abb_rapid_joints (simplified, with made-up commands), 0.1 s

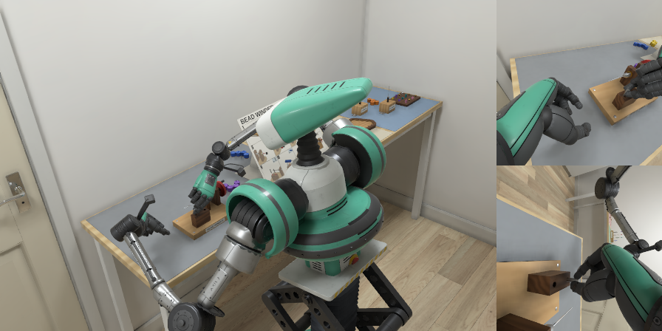R joints 121 18 -124 93 -9 34 48, 479 117 894, 37 48 -80, -76 65 3, 0, tips 16 39 124, 16 58 125, 7 45 65, -10 42 57, -22 42 52. L joints 10 45 15 114 85 -75 16, 471 259 895, -12 -65 -75, -98 18 0, 16, tips 15 -25 124, 15 -69 126, 6 -43 74, -10 -40 66, -21 -39 59. Torso joints 194. Base. Camera -590 819 1773, 65 -58 -50, -69 -72 -6
T_ROB_R: MoveAbsJ [121.1,18.4,-123.7,92.5,-9.3,34.2,48.4], v10, fine, tool0;
T_ROB_R: g_MoveTo 0.0;
T_ROB_R: Set_thumb [15.5,39.1,124.4];
T_ROB_R: Set_index [15.9,57.6,125.3];
T_ROB_R: Set_middle [6.6,44.8,64.8];
T_ROB_R: Set_ring [-10.5,41.9,57.5];
T_ROB_R: Set_little [-21.9,41.5,51.9];
T_ROB_L: MoveAbsJ [10.0,45.1,14.7,113.6,85.2,-75.1,15.7], v10, fine, tool0;
T_ROB_L: g_MoveTo 16.1;
T_ROB_L: Set_thumb [15.4,-25.2,124.2];
T_ROB_L: Set_index [15.3,-69.2,125.7];
T_ROB_L: Set_middle [6.0,-43.4,74.3];
T_ROB_L: Set_ring [-9.7,-40.3,66.0];
T_ROB_L: Set_little [-21.5,-38.9,59.4];
Set_torso [193.5];
Set_base [0.0,0.0,0.0];

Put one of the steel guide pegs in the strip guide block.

T_ROB_R: MoveAbsJ [120.9,18.3,-123.7,92.5,-9.3,34.1,48.3], v10, fine, tool0;
T_ROB_R: Set_thumb [15.3,45.9,122.3];
T_ROB_R: Set_index [16.9,50.6,123.1];
T_ROB_R: Set_ring [-10.7,42.0,57.3];
T_ROB_R: Set_little [-21.2,40.7,52.4];
T_ROB_L: g_MoveTo 16.3;
T_ROB_L: Set_thumb [16.0,-25.1,124.2];
T_ROB_L: Set_index [15.1,-68.8,125.7];
T_ROB_L: Set_middle [5.9,-43.5,74.6];
T_ROB_L: Set_ring [-9.8,-40.8,65.2];
T_ROB_L: Set_little [-20.8,-39.5,58.7];
